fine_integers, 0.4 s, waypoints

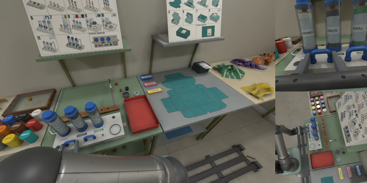R 290 396 55, 100 2 1, 2 -100 0, 53. Base. Camera 12 127 603, 70 -20 -69, -28 -96 0
29037,39568,5462,-21981,-254,-22226,5345,0,0,0

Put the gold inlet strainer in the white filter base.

29028,39573,5570,-22013,-202,-22139,6346,-3,7,0
